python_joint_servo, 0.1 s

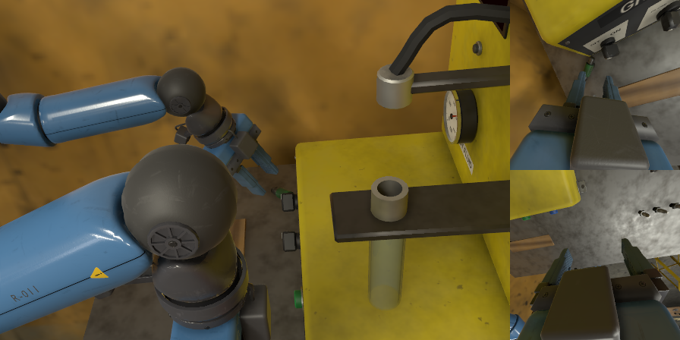R joints 0 49 65 0 -114 0, 682 -216 265, 0 0 -100, 0 -100 0, 94. L joints 4 25 71 -1 -68 -41, 689 264 85, 47 5 -88, -53 -79 -33, 36. Torso joints 817. Camera 767 -487 738, -9 76 -64, 99 2 -12
right.servo_j([0.000, 0.854, 1.142, -0.001, -1.995, 0.000])
right.gripper.move(0.094)
left.servo_j([0.071, 0.435, 1.234, -0.022, -1.180, -0.720])
left.gripper.move(0.036)
torso.move(0.817)

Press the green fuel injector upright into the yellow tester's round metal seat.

right.servo_j([0.000, 0.853, 1.143, -0.001, -1.996, 0.000])
left.servo_j([0.072, 0.524, 1.066, -0.065, -1.162, -0.782])
